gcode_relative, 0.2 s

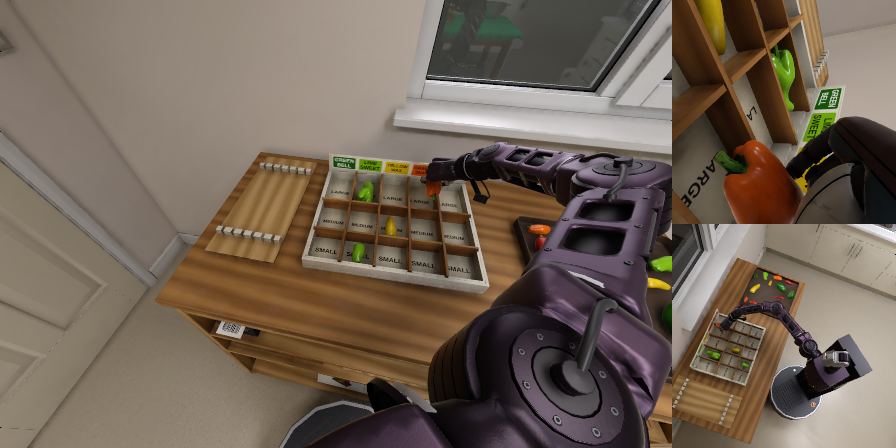R 438 -612 96, 37 -44 -82, 75 66 -2, 27, tips 13 11 104, 12 63 105, 6 38 52, -8 36 47, -18 35 43. Base. Head -34 49. Camera 115 -49 583, 54 -37 -75, -56 -83 0

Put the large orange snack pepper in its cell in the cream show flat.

G91 G1 X12.4 Y4.5 Z-0.5 A0.3 B-0.5 C2.9 S11.9
